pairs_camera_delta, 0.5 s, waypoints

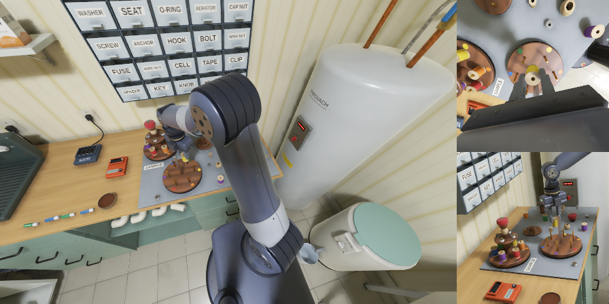R -204 13 699, -1 62 78, 86 41 -31, 29. Base. Camera 700, 1 -62 -78

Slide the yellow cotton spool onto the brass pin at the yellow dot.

position x=+33 y=+23 z=-1 rotation rx=-0.3 ry=-0.1 rz=-0.6 grip=-29 | base forward=+0 left=+0 turn_left=+0.0
